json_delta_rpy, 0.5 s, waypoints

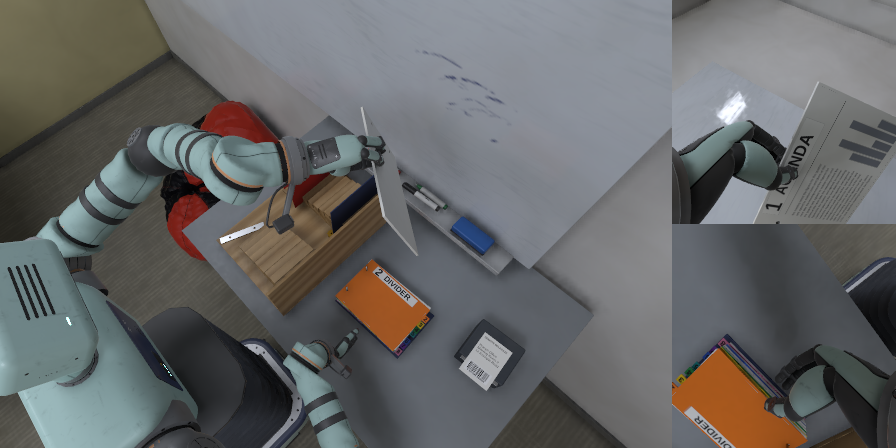R 426 -205 825, 94 4 -35, -35 -2 -94, 21, tips 13 22 105, 17 56 106, 3 56 105. L 566 -136 1372, 66 -13 -74, -61 49 -63, 0, tips 11 -33 104, 17 -44 105, 3 -45 105. Base. Camera 308 -381 1872, 26 37 -89, 73 -68 -8

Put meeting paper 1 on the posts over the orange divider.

{"right": {"position": {"x": -1.0, "y": 1.5, "z": 0.4}, "thumb": {"thumb_x": 0.1, "thumb_y": 0.1, "thumb_z": 0.0}, "index": {"index_x": 0.0, "index_y": 0.1, "index_z": 0.0}, "middle": {"middle_x": -0.4, "middle_y": 0.1, "middle_z": 0.6}}, "left": {"position": {"x": -0.7, "y": 2.1, "z": 0.6}, "rotation": {"roll": 0.0, "pitch": -0.1, "yaw": 0.0}, "thumb": {"thumb_x": 0.2, "thumb_y": -15.8, "thumb_z": -6.2}, "index": {"index_x": -0.3, "index_y": 7.4, "index_z": -3.0}, "middle": {"middle_x": 1.5, "middle_y": 6.5, "middle_z": -3.8}}}
